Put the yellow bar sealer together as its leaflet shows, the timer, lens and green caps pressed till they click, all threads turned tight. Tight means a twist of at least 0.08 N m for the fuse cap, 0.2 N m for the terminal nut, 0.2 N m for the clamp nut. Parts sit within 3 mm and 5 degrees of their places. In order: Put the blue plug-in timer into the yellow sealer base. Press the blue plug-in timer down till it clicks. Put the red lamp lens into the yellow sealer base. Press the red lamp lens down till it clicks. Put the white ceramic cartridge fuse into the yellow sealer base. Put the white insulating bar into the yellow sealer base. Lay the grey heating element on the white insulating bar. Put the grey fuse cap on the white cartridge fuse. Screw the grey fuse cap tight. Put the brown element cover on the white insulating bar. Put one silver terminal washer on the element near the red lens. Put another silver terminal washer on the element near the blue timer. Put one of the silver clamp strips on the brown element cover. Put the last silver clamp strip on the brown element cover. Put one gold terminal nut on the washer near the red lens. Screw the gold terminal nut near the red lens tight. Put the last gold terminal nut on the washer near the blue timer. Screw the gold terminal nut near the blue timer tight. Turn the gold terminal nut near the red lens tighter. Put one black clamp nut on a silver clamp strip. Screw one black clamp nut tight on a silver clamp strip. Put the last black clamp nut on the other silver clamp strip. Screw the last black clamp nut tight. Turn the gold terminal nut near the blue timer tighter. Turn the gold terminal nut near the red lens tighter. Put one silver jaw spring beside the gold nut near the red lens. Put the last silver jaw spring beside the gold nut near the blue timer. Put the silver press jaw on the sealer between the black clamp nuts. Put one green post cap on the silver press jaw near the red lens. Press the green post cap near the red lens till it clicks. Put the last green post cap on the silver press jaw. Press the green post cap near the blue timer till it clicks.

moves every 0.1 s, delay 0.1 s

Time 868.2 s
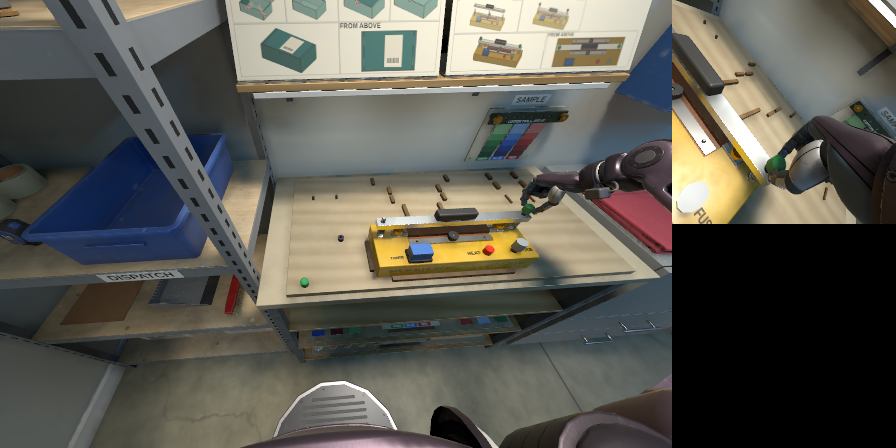C549 R620595344500600499469501595009t513524604i513553605m505538553r491536547l482535543e613553259

R499502499
R498502499
R498502499
R499502499
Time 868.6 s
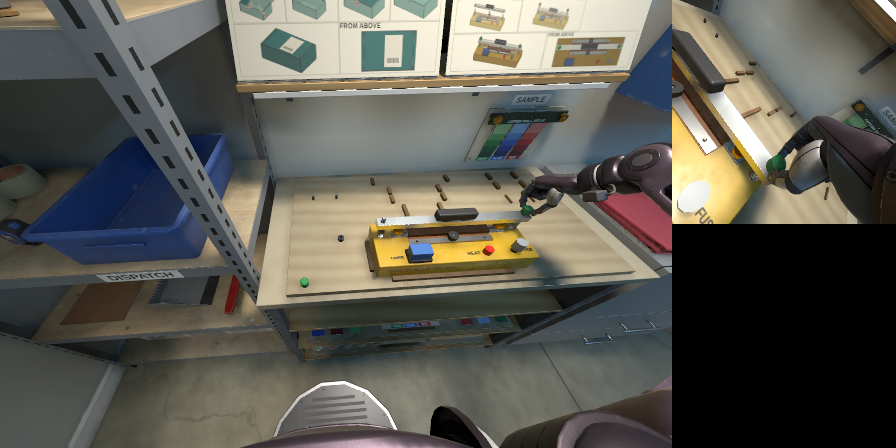C549 R620597344500600500469500595009t512525604i513553605m505538553r491536547l482535543e613553259

R499502500
hold
hold
R499499500
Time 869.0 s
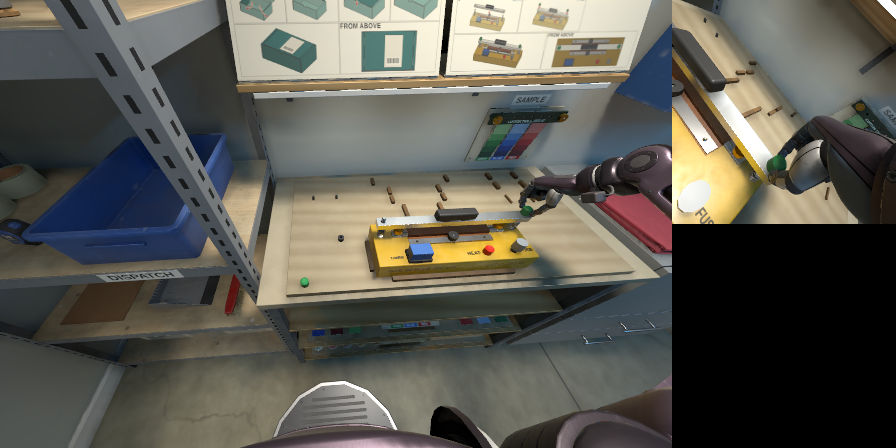C549 R621597344500600500469500595009t512524604i513553605m505538553r491536547l482535543e613553259

hold
hold
R499500499t502510497i501491497
hold
hold
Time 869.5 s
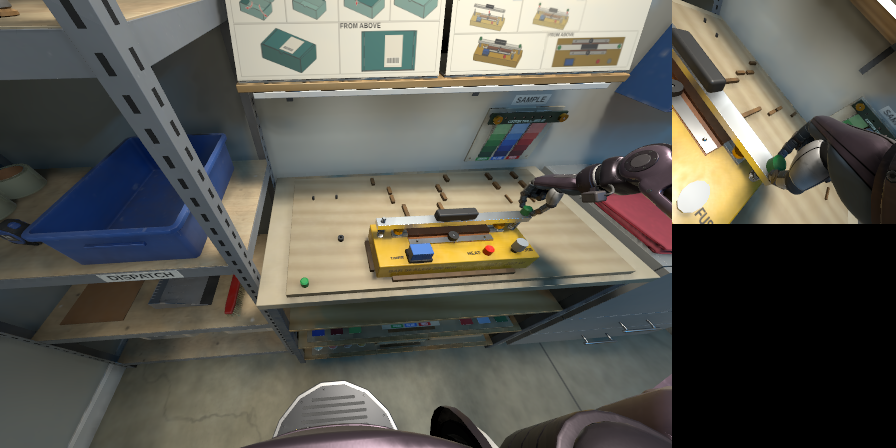C549 R621597344500600500469500595009t513525604i513553605m505538553r491536547l482535543e613553259

hold
Rt501505499i501495499
Rt500501500i500499500
Rt500498500i500502500
Rt500496500i500504500
Rt500494500i500506500m500499502r500500501l500500501
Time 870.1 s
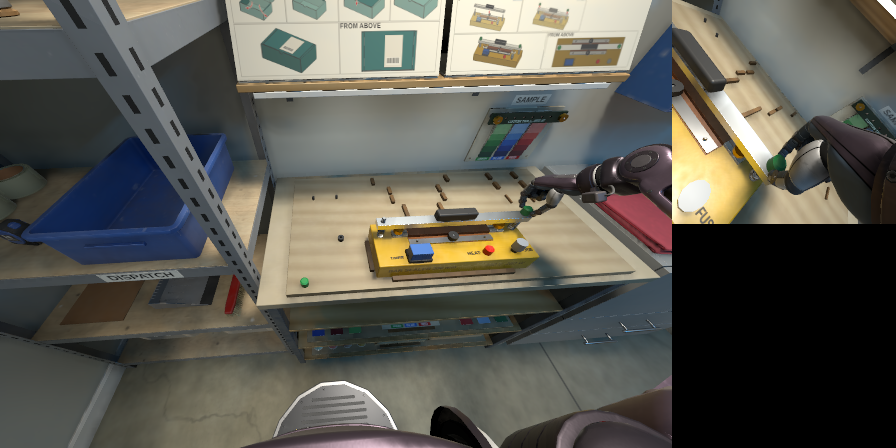C549 R621597344500600500469500595011t513523604i513555605m505538553r491536547l482535543e613553259

Ri500506500m500499505l500499503
Ri500503500r500498505
Rm500500505r500499503l501498504
R498498500m500500505r500497504l500500503
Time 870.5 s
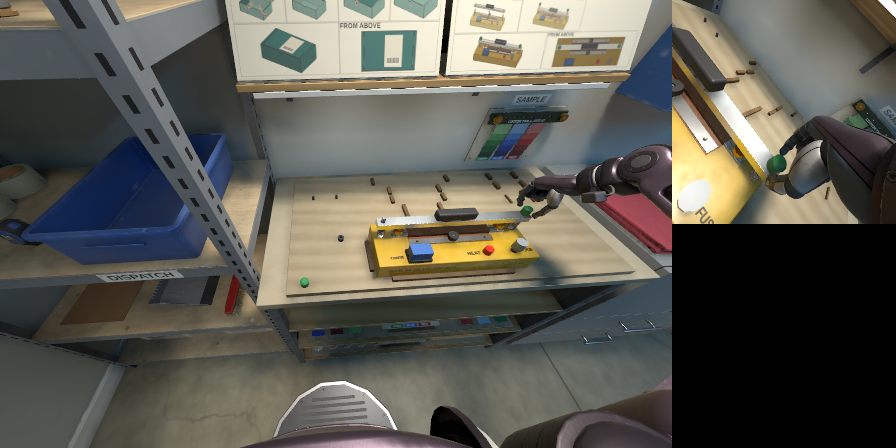C549 R621597344500600499469500595018t513518604i513561605m505537557r491535550l482534545e613553259

R498496500r500498503
R499494500m500500503r500499503l500500502
R499492499
R499490499
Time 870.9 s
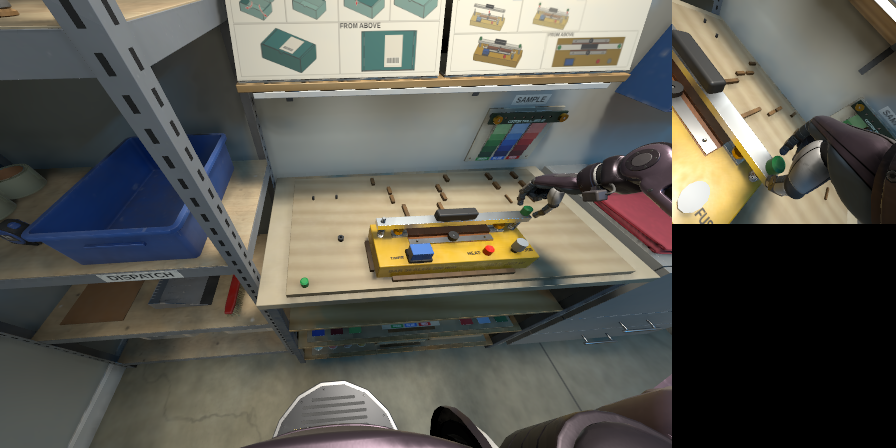C549 R620596344500600499469501595019t513518604i513561605m505537562r492533554l482533549e613553259

R499487499r500501501l501500501
R499488499
hold
R498497500
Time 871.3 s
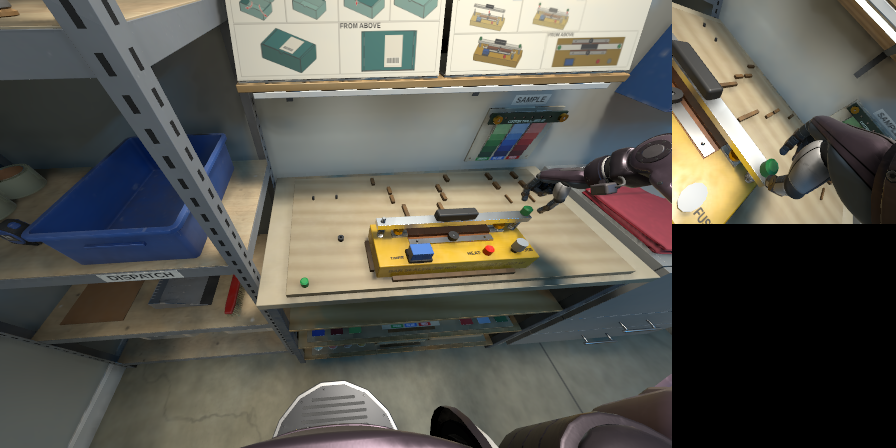C549 R621591344500600500469500595019t513518604i513561605m505537562r492534555l482533550e613552259

hold
hold
R499499499
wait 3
Rt500505500i500496500
hold
Rt500505500i500496500
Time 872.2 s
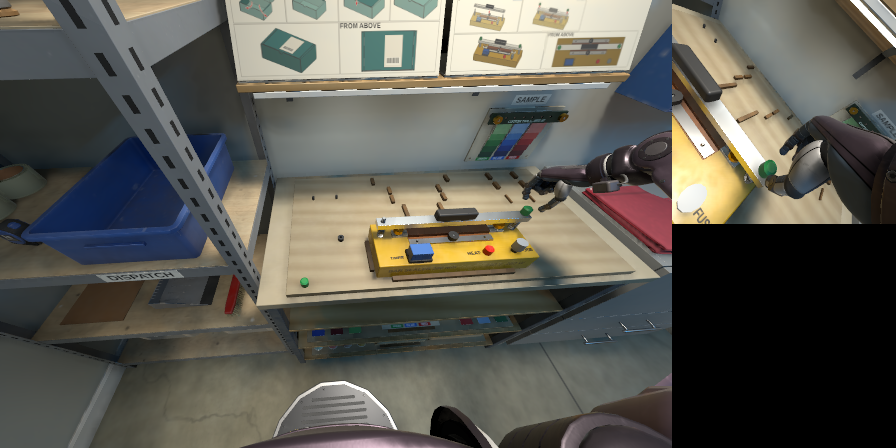C549 R620591344500600500469500595016t513520604i513559605m505537562r492534555l482533550e613552259

Rt500504500i500496500
Rt500504500i500496500
Rt500504500i500496500
Rt500504500i500496500
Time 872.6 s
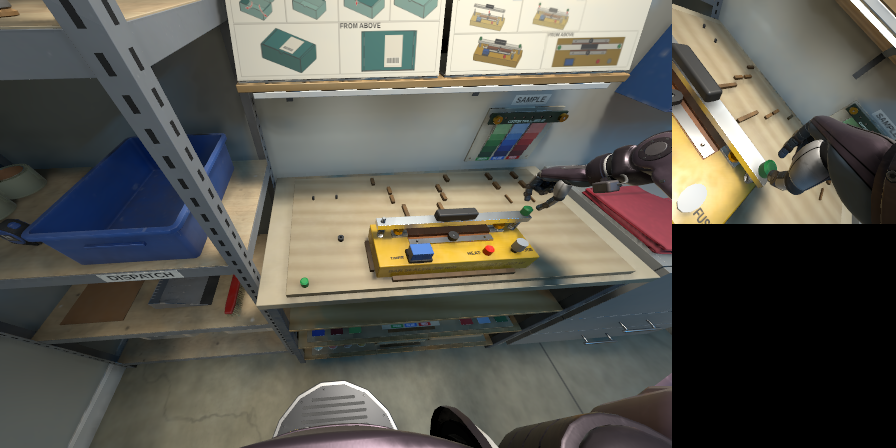C549 R620591344500600500469500595008t513525604i513554605m505537562r492534555l482533550e613552259

Rt500504500i500496500
Rt500504500i500495500
Rt499504500i500495500
Rt499504500i500495500
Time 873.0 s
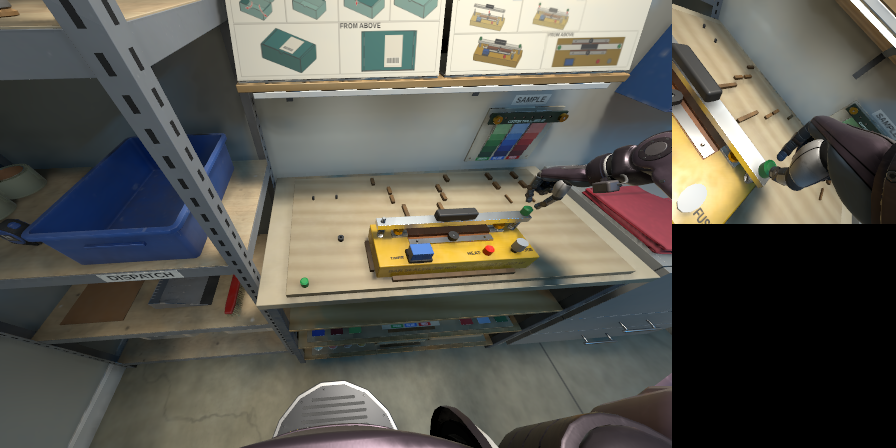C549 R620591344500600500469500595001t513529604i513549605m505537562r492534555l482533550e613552259

Rt500504500i501495500
Rt500505500i501495500
Rt500505500
R499501500t501505498i501495498
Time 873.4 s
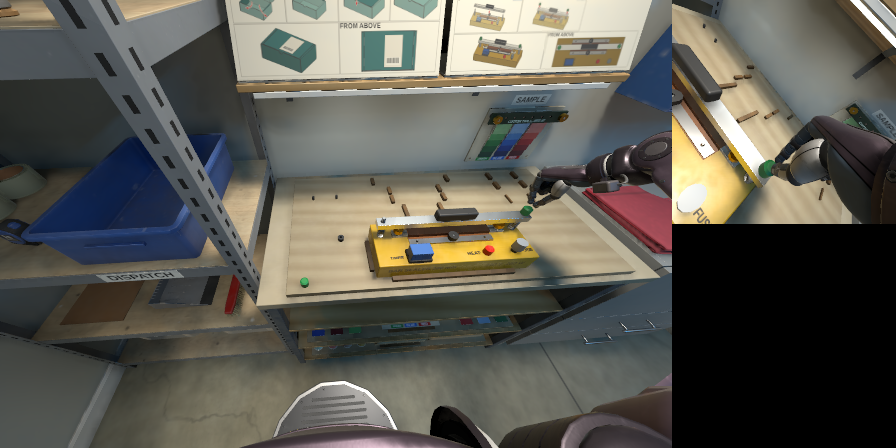C549 R620591344500600500469500595000t513534605i514545606m505537562r492534555l482533550e613552259

R499503500t501510496i502489496m500500498r500500498l500500498
R499504500501500499500t501506498i501493498m500500497
R499504499r500500497l500500498
R499503499m500500497l500500498
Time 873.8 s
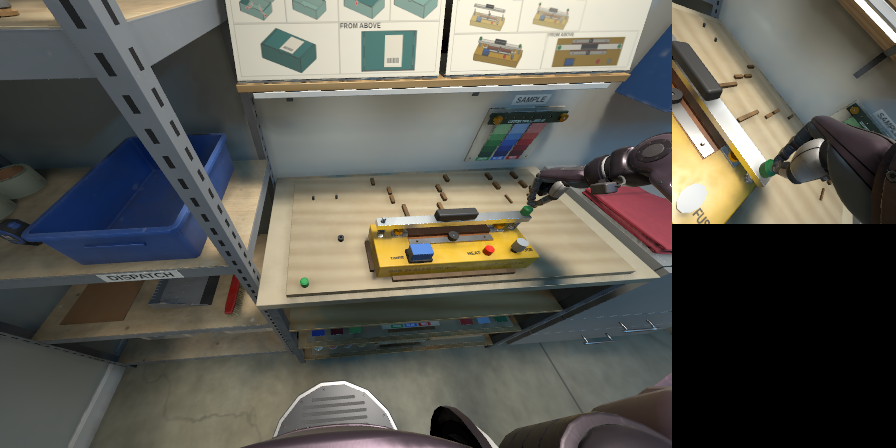C549 R620592344501600500469500595000t513535604i515543606m505537560r492534553l482533548e613552258

R498503499r500501498
R498503500t501505498i501495498
R499503499t501506498i501494498
R499504500t501509497i501492497
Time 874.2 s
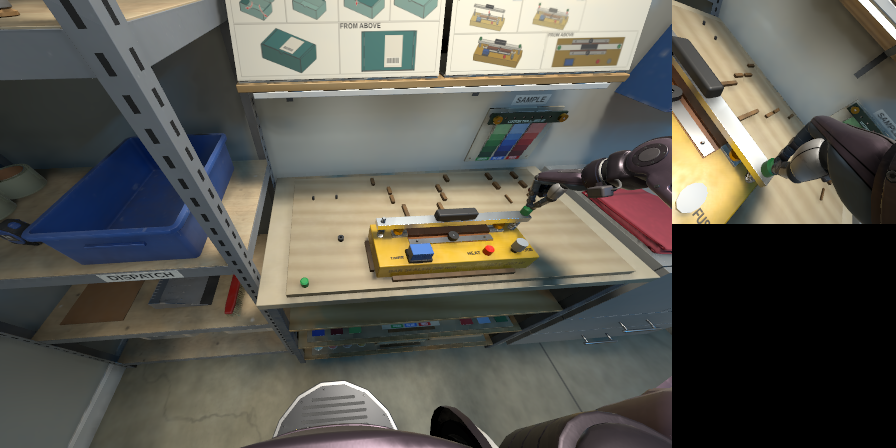C549 R620593344501600501469500595000t512534605i515542605m505537558r492534551l482533547e613553258

R500505500m500500499
R500506500t501511497i500492497
R500507500i501492497
R500508500r500500499l500500499
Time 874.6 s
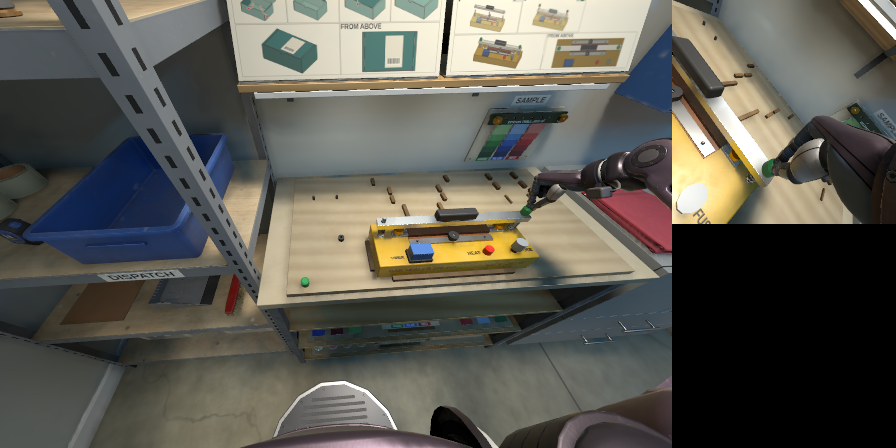C549 R621594344501600501469499595000t511533605i514541605m505537557r492534551l482533546e614553259

R500509500
R500510500
R500511500
R500512500
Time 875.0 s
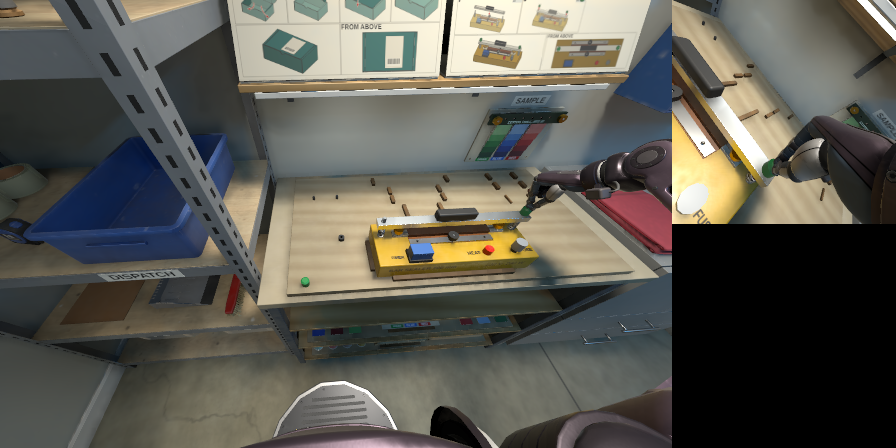C549 R621594345500600502469498595000t511534605i514541605m505537557r492534550l482533546e614553259

R500514500
R500515500
R500501502499500500500
hold
R500502502
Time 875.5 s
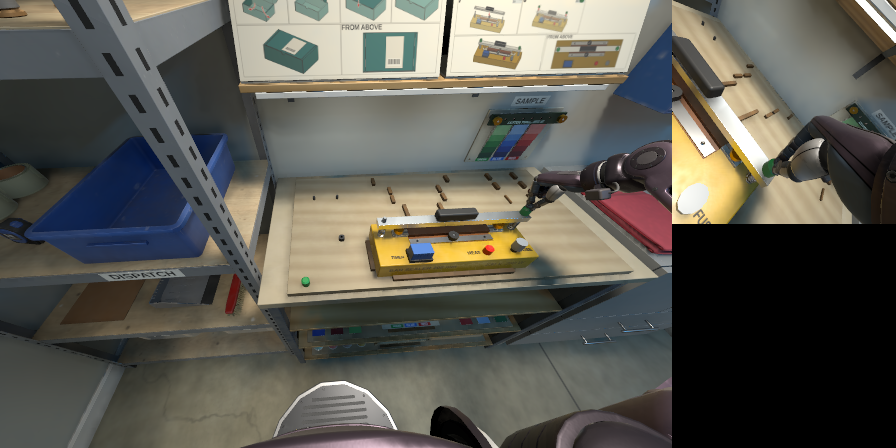C549 R621594345500600501469499595000t512534605i515541605m505537557r492534550l482533546e614553259

hold
hold
R499502500
R499501500499499500500t502509497i501493498
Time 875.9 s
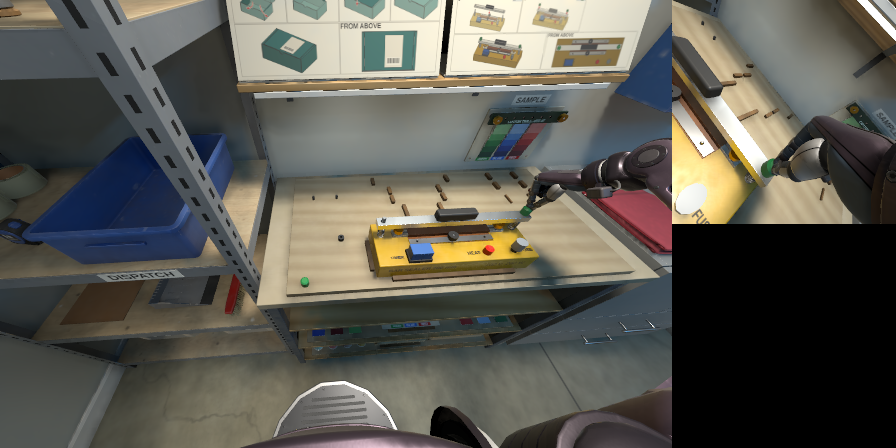C549 R621594344500600501469499595000t512534605i515541605m505537557r492534550l482533546e613553258

R498497499t501500499i499503500m500500502r500500501l500500501
R496493499t501488500i498515501m500500504r500500504l500500503
R493487498t501482500i498522501m500500505
R484485496i499519500r500500504l501499503
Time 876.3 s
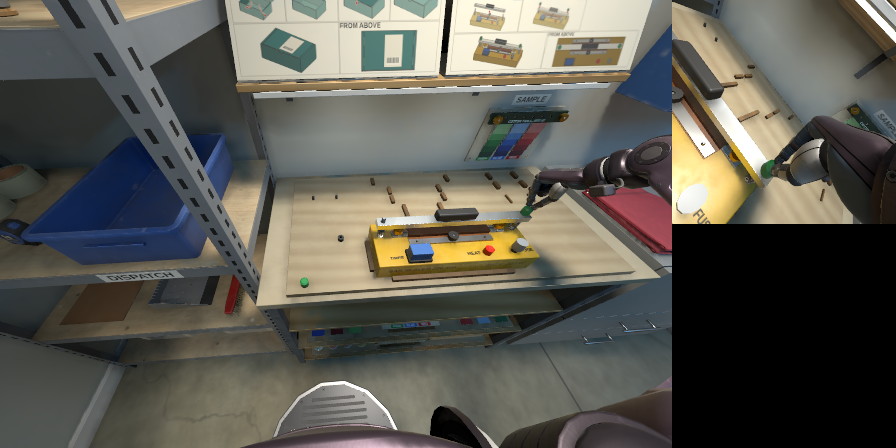C549 R619591344500600500469500595006t513526605i513552606m505537560r492534553l482533548e613552258

R470488493500499499500t500490499r500500502
R456493489499498499500i500504499l500500501
R447497486500498500500l500500501
R442500485500498501500
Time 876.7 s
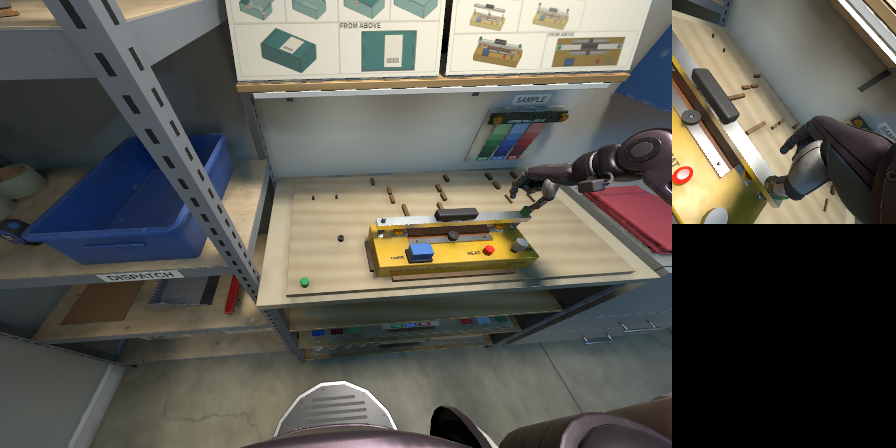C549 R605588340501600500467500594022t513516604i513563605m505537562r492534555l482533550e615551253

R441502485500498501500
R441502486499497501500
R441502486
R441502485499497500500
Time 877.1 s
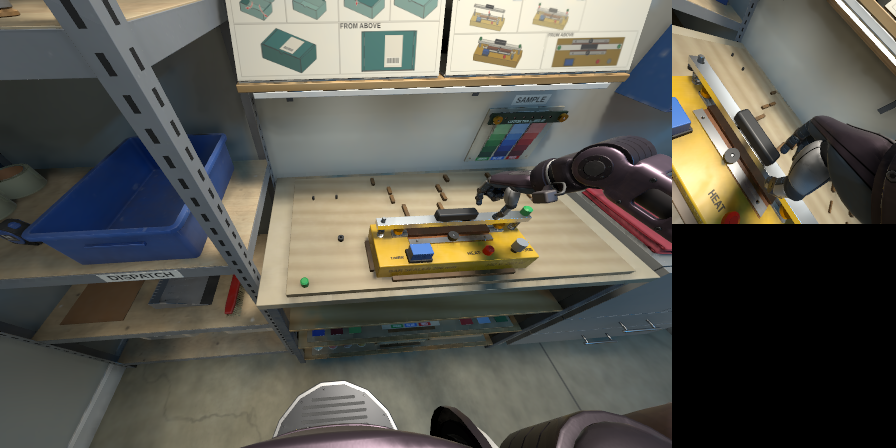C549 R582589335501600500464500593022t513516604i513563605m505537562r492534555l482533550e615552252

R442503485
R441505485500498501500
R443509486500498501500e494502521
R443512486500497501500e491502525
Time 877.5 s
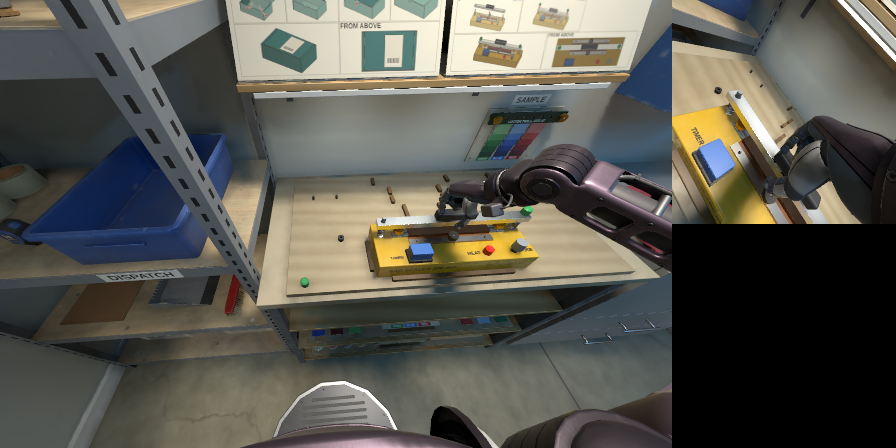C549 R560591330501600500462500592022t513516604i513563605m505537562r492534555l482533550e613553259

R442515486
R444516486500498500500
R444517486499498500500
R444517486499498500500
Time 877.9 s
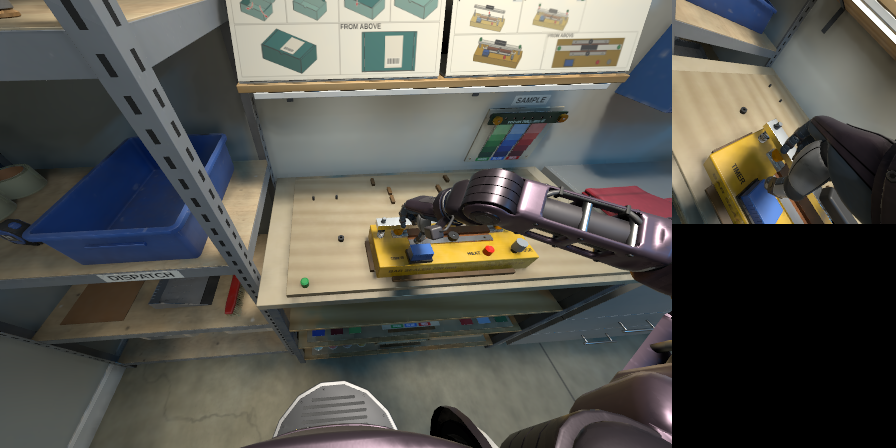C549 R538597325501600500459501591022t513516604i513563605m505537562r492534555l482533550e607556272

R443517485500498500500e471513542
R444517485500498501500e465506542
R444516485500498501500e460497543
R444516486500498500500e452491544
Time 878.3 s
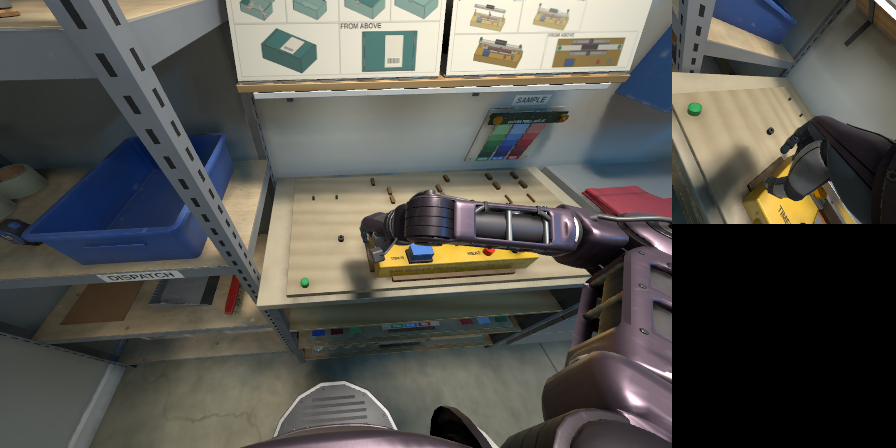C549 R516604319500600499456501590022t513516604i513563605m505537562r492534555l482533550e593559290

R444516486500497500500e446488541
R444517486e441484538
R445516485500498500500e437482533
R450516486500498500500e437484525
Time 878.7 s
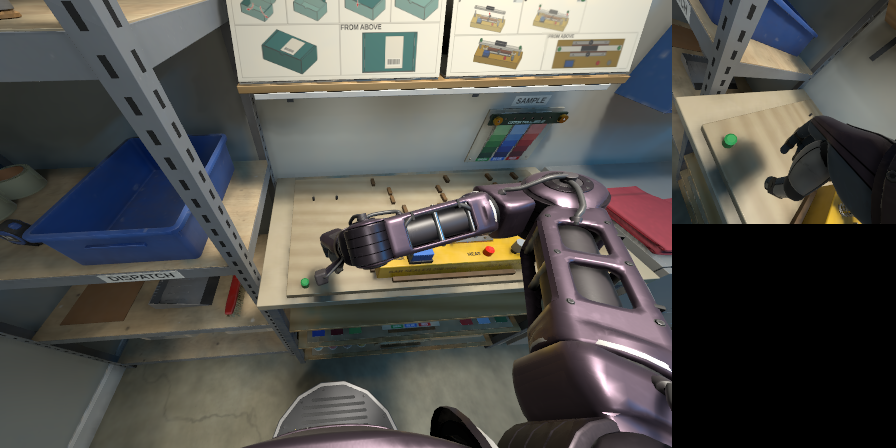C549 R494610314501600499454501589022t513516604i513563605m505537562r492534555l482533550e571552306

R458511489e449486517
R471508492e462490509
R485504495e479492504
Re491492501
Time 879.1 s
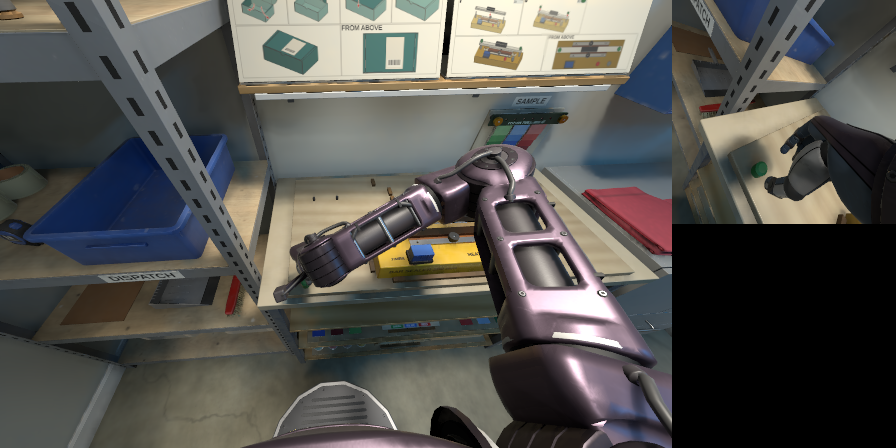C549 R482614311500600499452501588022t513516604i513563605m505537562r492534555l482533550e555548311

Re497491500
R500499499500499500500e498490500
Re497490500
hold
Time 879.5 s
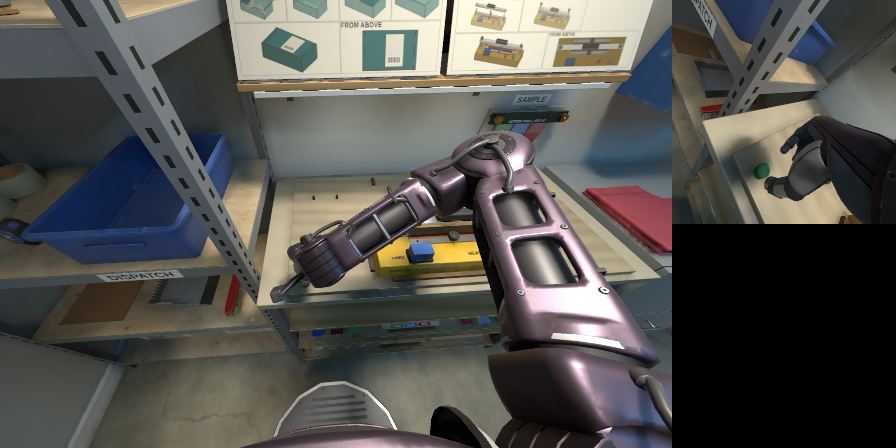C549 R482615311500600499452501588022t513516604i513563605m505537562r492534555l482533550e553545311

hold
hold
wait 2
R499507501
R499515502499501500500
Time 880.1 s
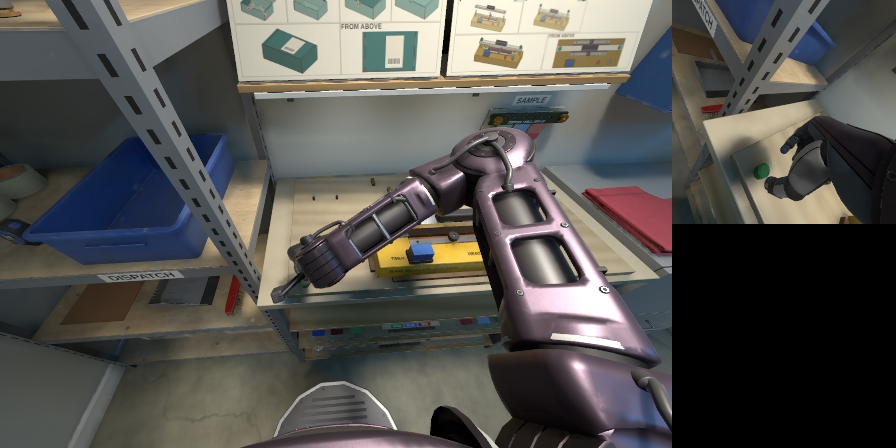C549 R482615311500600499452501588022t513516604i513563605m505537562r492534555l482533550e553545311

R499522503e496515501
R499522503
R499519502501500500500
R500514500
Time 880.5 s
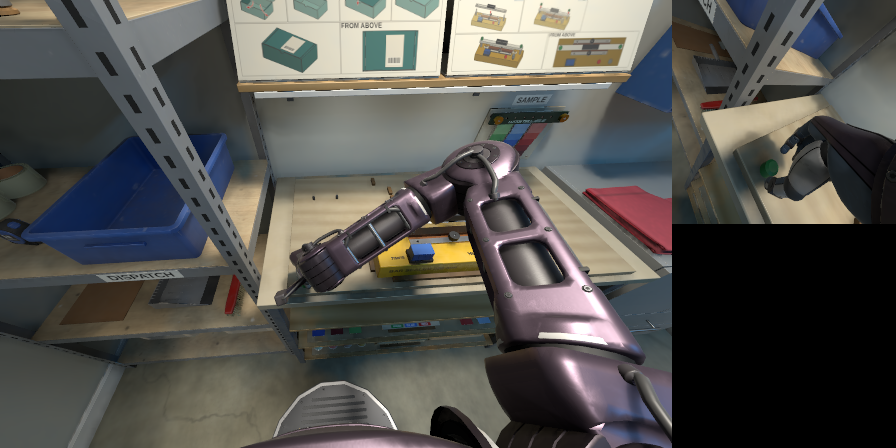C549 R482623312500600498452501588022t513516604i513563605m505537562r492534555l482533550e552550311

R500510499
R500507499
hold
R499501499
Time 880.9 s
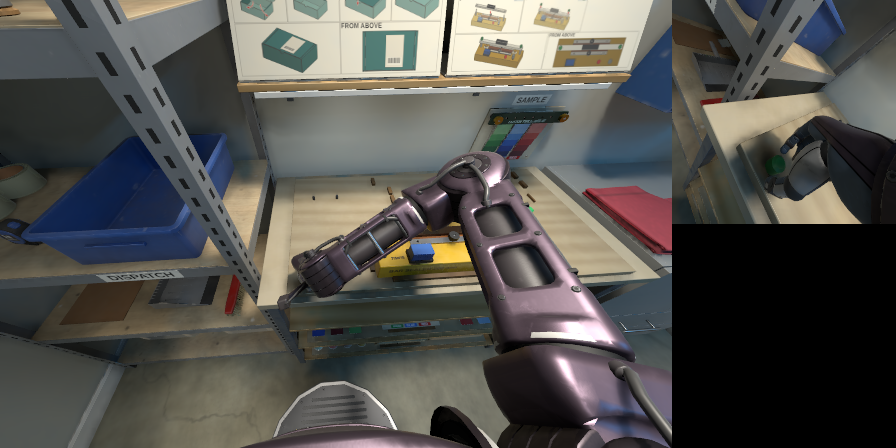C549 R482627312500600499453501588022t513516604i513563605m505537562r492534555l482533550e552553311

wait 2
R498499499501500500500t500505500i500495500
R498499499502500500500
R498500499
Rt500504500i500495500
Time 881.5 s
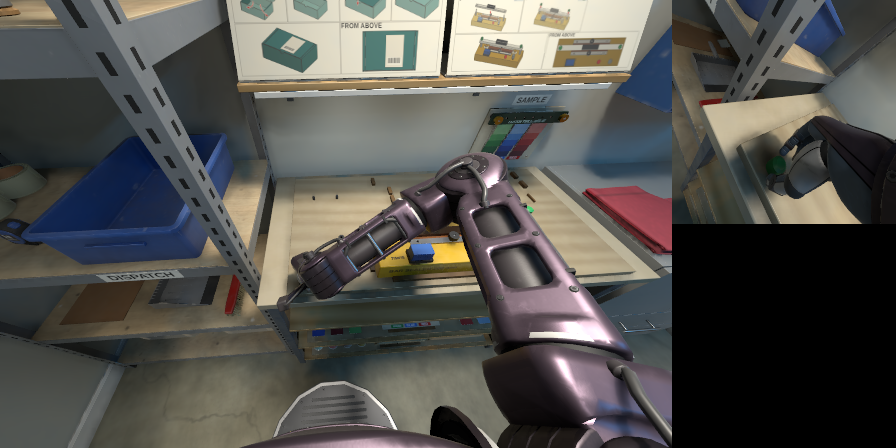C549 R482627312500600501453499588015t513520604i513559605m505537562r492534555l482533550e551554311

hold
Rt500503500i500496500
Rt500503500i500495500
Rt500503500i500495500
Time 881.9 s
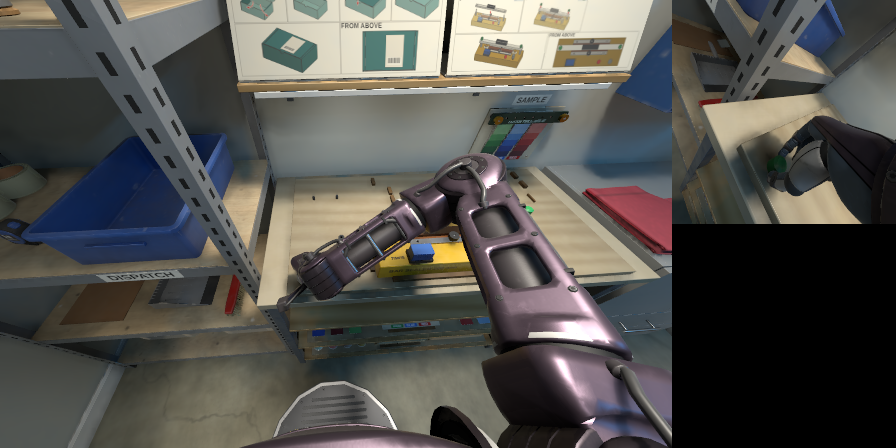C549 R482627312500600501453500588011t513523604i513555605m506537562r492534555l482533550e551554311

Rt500499500i500498500
Rt500504499i500496499l500500499
Rt500509498i501492497m500500497r500500497l500500498
Rt501511497i502491497l501500498
Rt501512497i502490497l501500498
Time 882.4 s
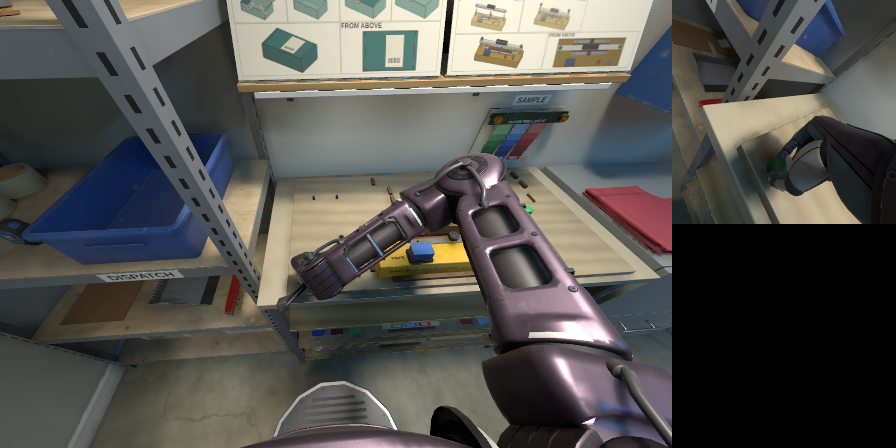C549 R482627312500600501453500588009t513523604i513553605m506537561r492534554l482533549e551554311

Rm500500497r500500498l501501498
R499499499r500500498
R499496499m500500497r500500498l500500498
R499492500
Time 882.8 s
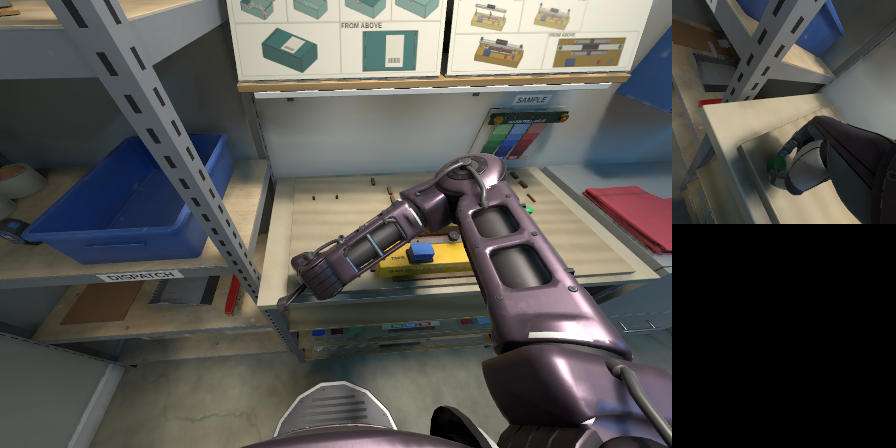C549 R482627312500600501453500588008t513524604i513553605m506537557r492534551l483533547e551554311

R500488500m500500497r500500498l500500498
R501484500
R505476502e507477498
R511468506500501500500m500501498r500501498l500501498
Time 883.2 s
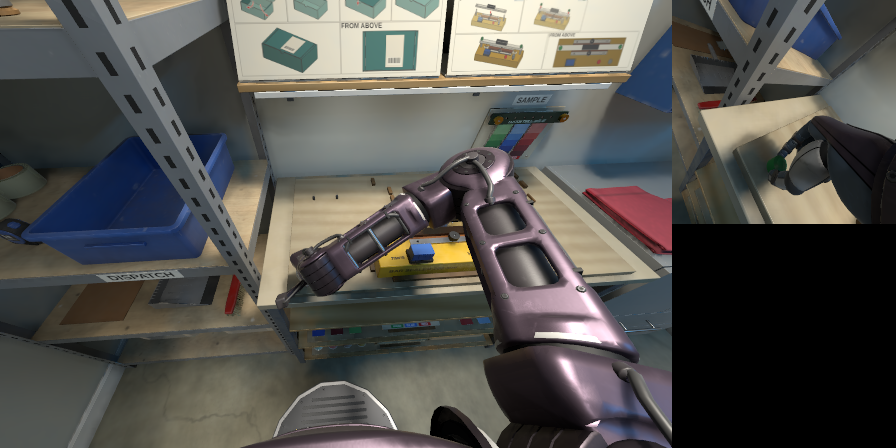C549 R482622313500600501453500588008t513524604i513553605m506537554r492534549l482533545e553548311

R523466512500502500500
R534469518500504500500
R542471523500505499500e546474481
R543472524500504499500r499501499l500501500e546475477
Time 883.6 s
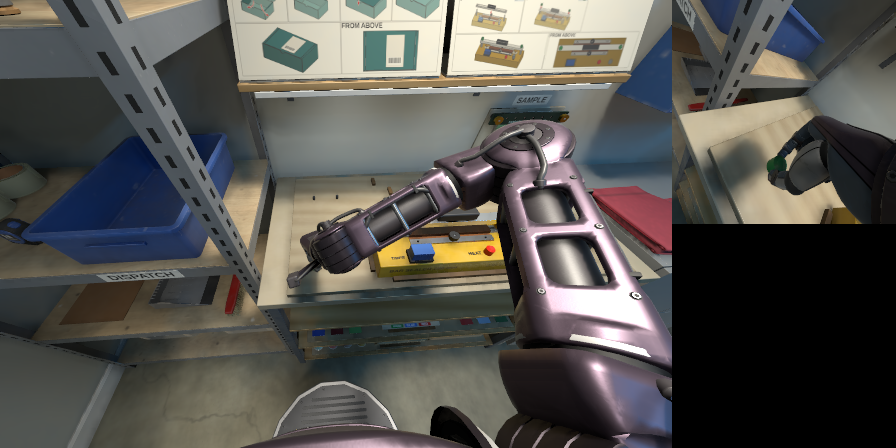C549 R492609318500600501456499590009t513524604i513553605m506538553r492535548l482534543e567537306

R544472524500504500500e545478473
R544473524500505500500
R543473524500505500500
R543474524500505499500
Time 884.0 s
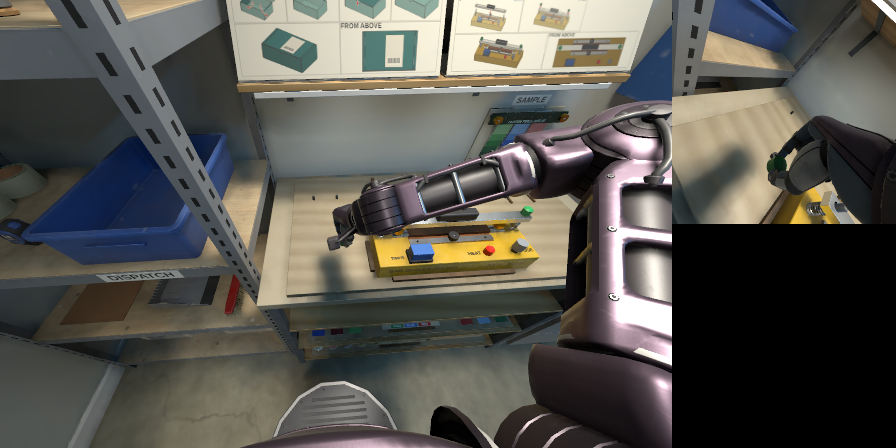C549 R510598328500600501461499592009t513524604i513553605m506538553r491536547l482535543e584530295

R542476523500504499500
R538481521500504499500e525495476
R531492517500503500500e517500483
R521503511500502500500
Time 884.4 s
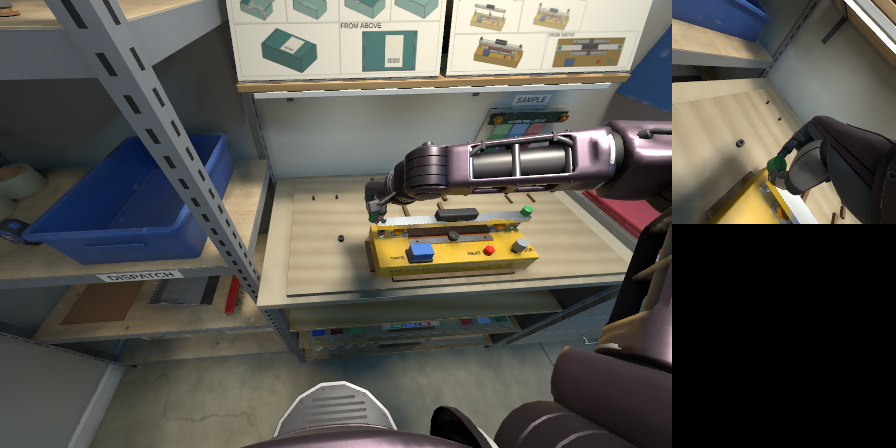C549 R526590337500600500467500594009t513524604i513553605m506538553r491536547l482535543e594529285

R510506506
R503503502500501499500
hold
hold
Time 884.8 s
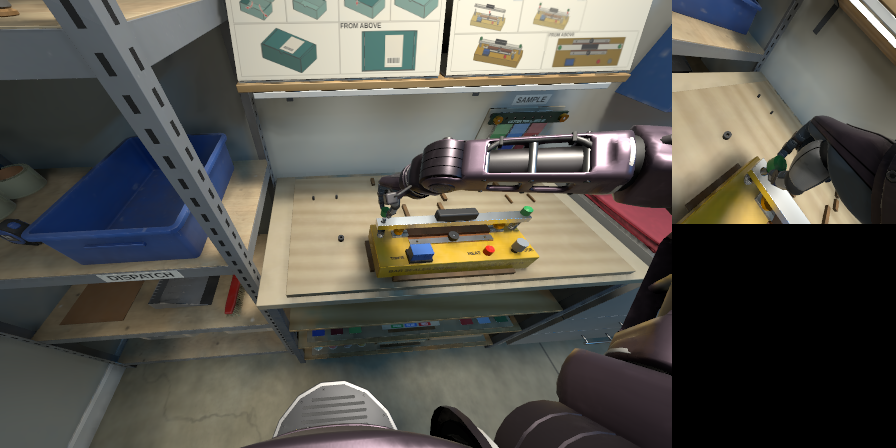C549 R531591339500600500468500595009t513524604i513553605m506538553r491536547l482535543e595530284

Rt502510497
hold
hold
R498500499
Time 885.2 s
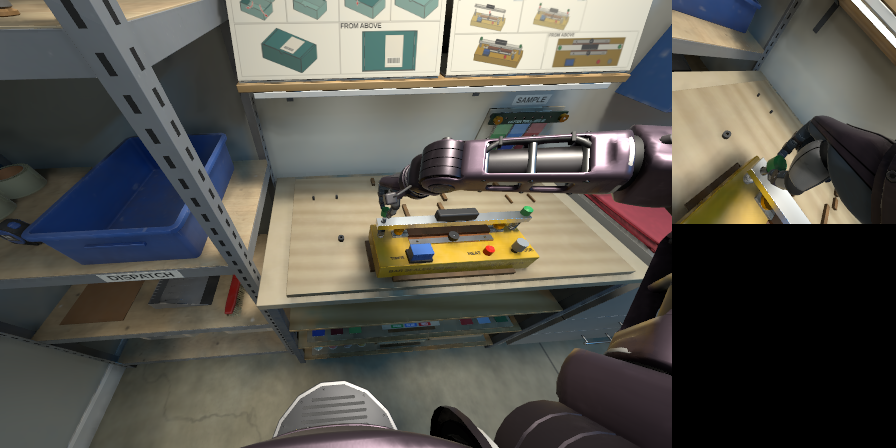C549 R531591339501600500468500595009t514524604i513553605m506538553r491536547l482535543e595530284

hold
hold
hold
R499501499
R500503499
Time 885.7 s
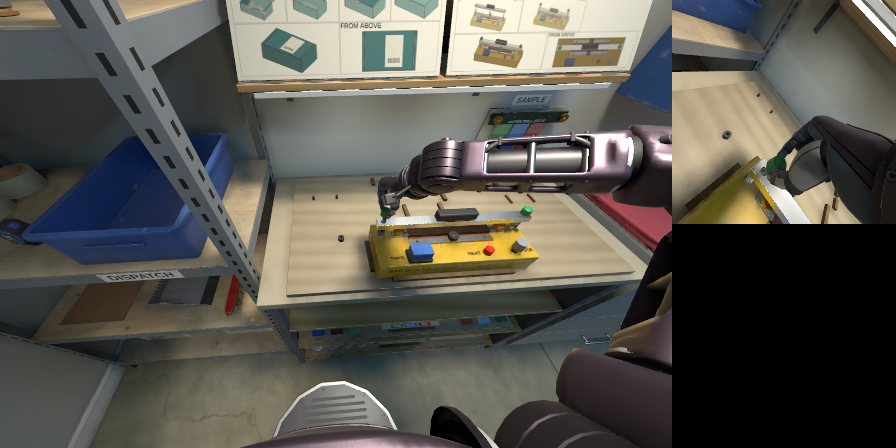C549 R530592339501600500468500595009t514524604i513553605m506538553r491536547l482535543e595530285

R500504499
R500505499500500501500
R499504499
R499504499
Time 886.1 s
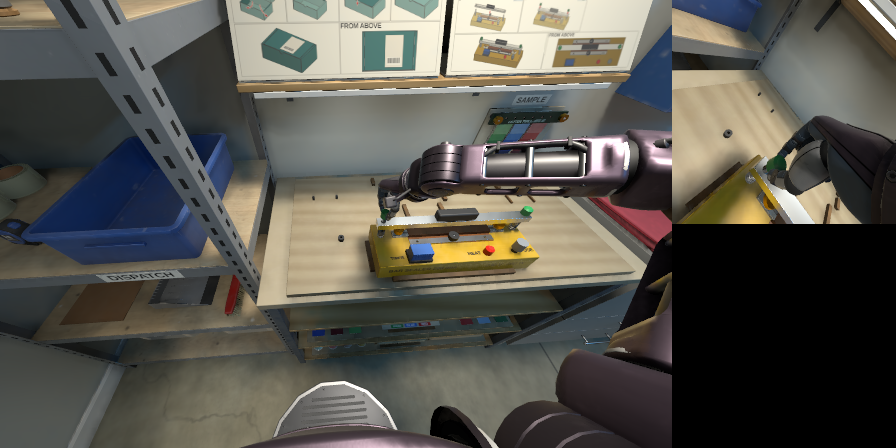C549 R531594339500600500468500595009t514524604i513553605m506538553r491536547l482535543e595531285

R499503499
R499503499
R499503499
R499503499
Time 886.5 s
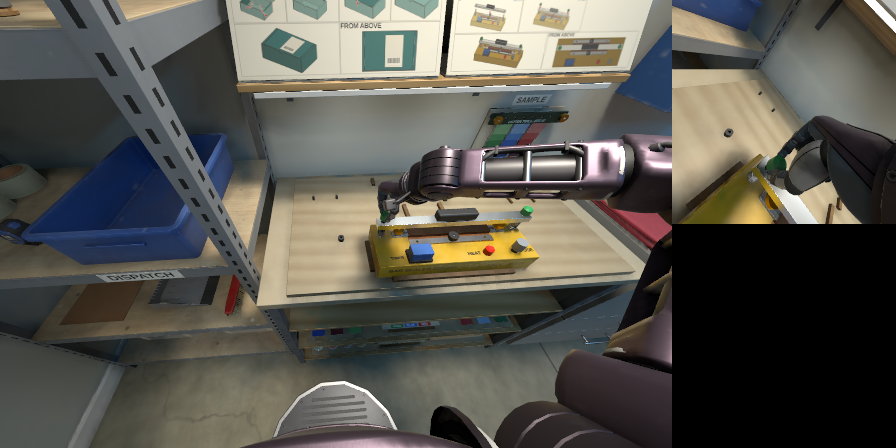C549 R531595339500600500468500595009t514524604i513553605m506538553r491536547l482535543e595532285

R499503499
R499503499
R498503499
R498503499
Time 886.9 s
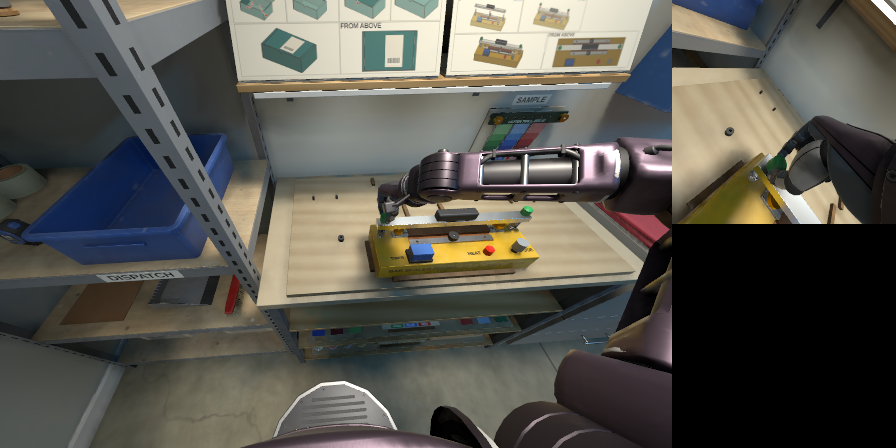C549 R531596339500600500468500595009t514524604i513553605m506538553r491536547l482535543e595533285

R499503499
hold
R499501499
hold
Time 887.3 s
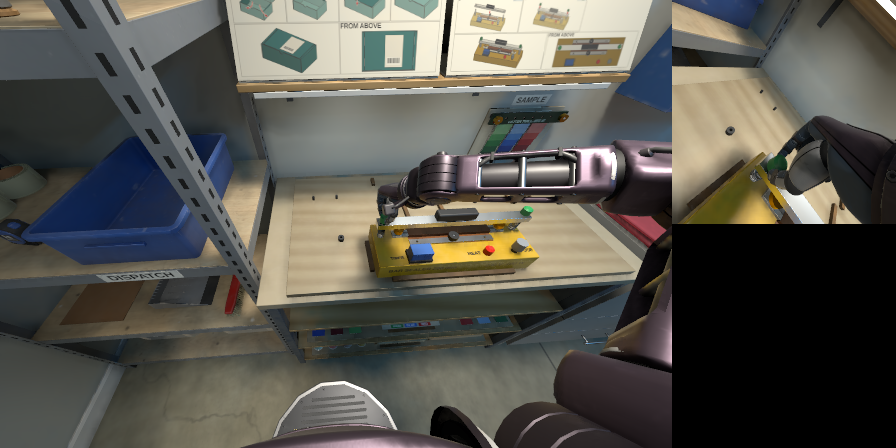C549 R531597339500600500468500595008t513525604i513553605m506538553r491536547l482535543e595533285

hold
Rt500505499i500495498
Rt500499500i500499500
Rt500498500i500502500
Rt500496500i500504500
Rt500494500i500507500m500499502r500500501l500500501
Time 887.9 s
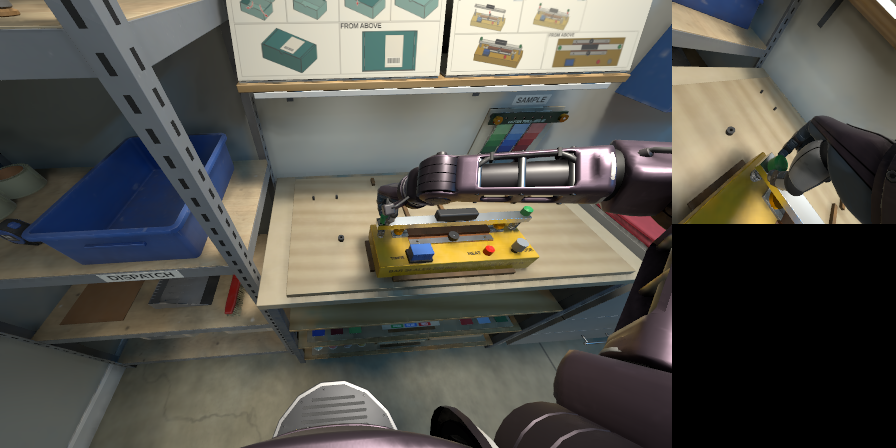C549 R531597339500600500468500595011t513523604i513555605m506538553r491536547l482535543e595533285

Rm500500505r500497503l500500503
Rm500500505r500498505l500499503
Rm500500505r500499503l501498505
R499498499m500500504r500500502l501498503
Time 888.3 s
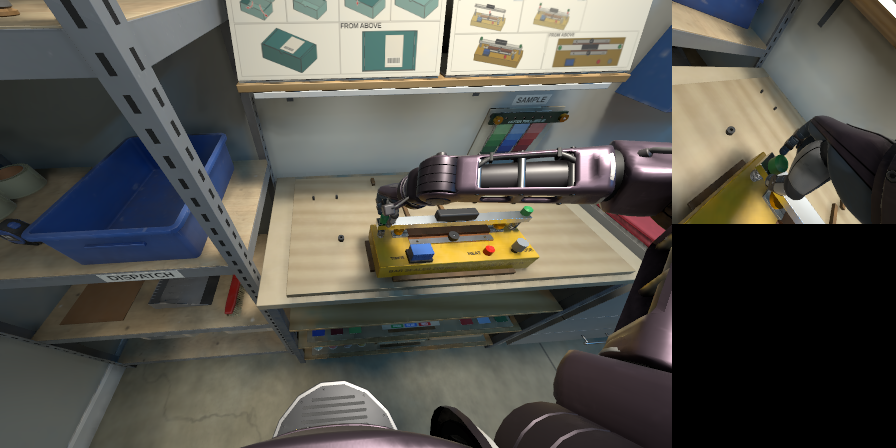C549 R531597339500600500468500595019t513518604i513561606m506538557r491533551l481535546e595533285

R499496499m500499504r500500502
R499494499l500500501
R499492500r500500502l500500502
R499489500r500500502
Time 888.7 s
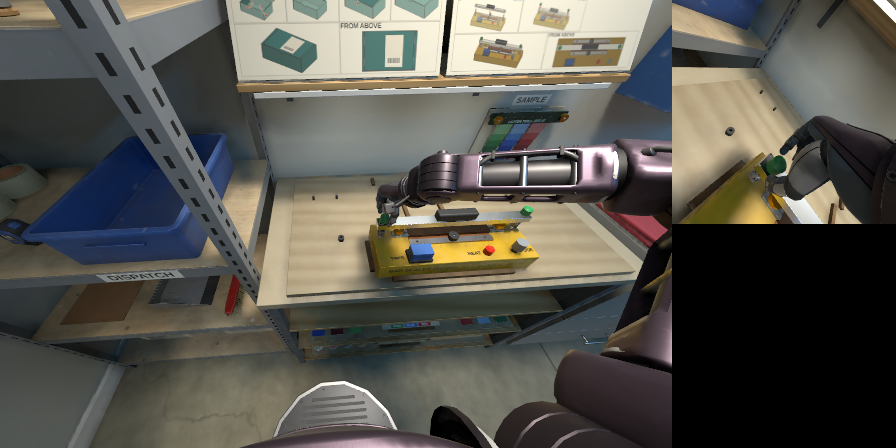C549 R531596339500600500468500595019t513517604i513561606m506537562r491533553l482533549e595532285

R499486499
R499488499r500500502
R499493499
hold
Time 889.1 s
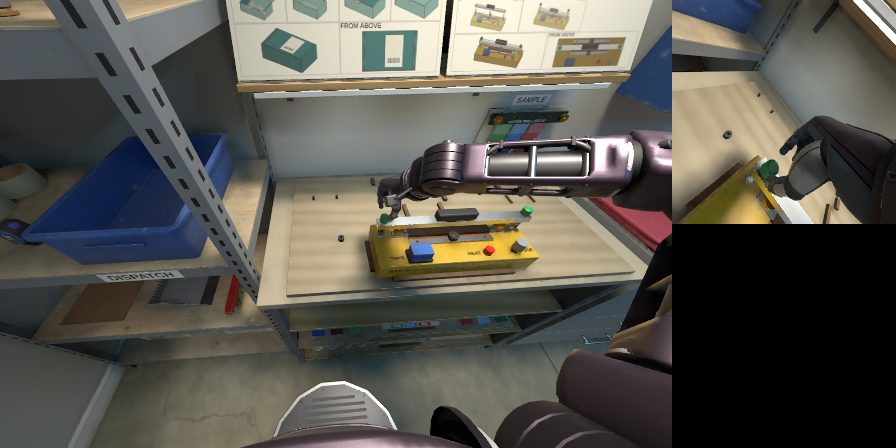C549 R531592339500600500468500595019t513517604i513561606m506537562r491533555l482533550e596531284

hold
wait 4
Rt500504501i500494500
hold
Ri500494500
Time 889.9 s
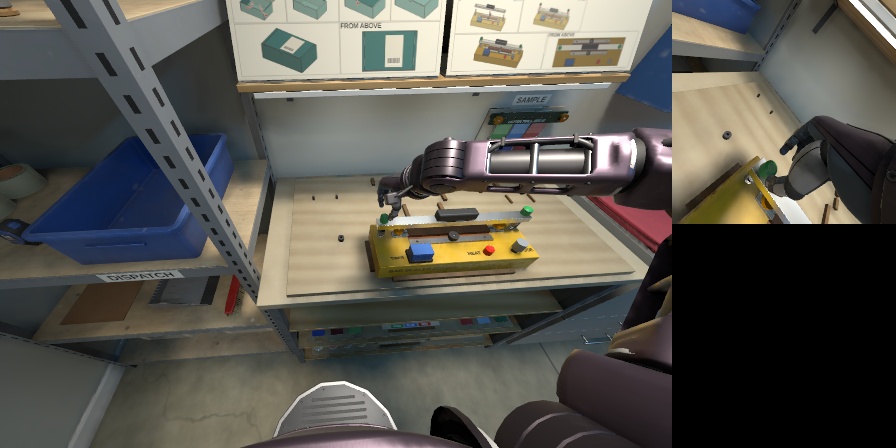C549 R531591339500600500468500595017t513519604i513559606m506537562r491533556l482533550e596531284

Rt500505500i500494500
Rt499506500i500494500
Ri500494500
Rt500506500i501494500
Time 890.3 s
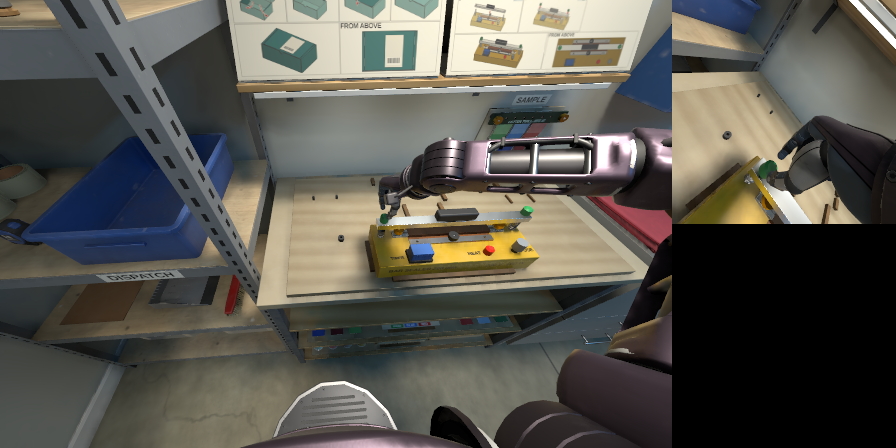C549 R531591339500600500468500595007t513524605i513552606m506537562r491533556l482533550e596531284

Rt500506500i501494500
Rt500506500i501494500
Rt500506499i501494499
R499501499t500506499i500496499
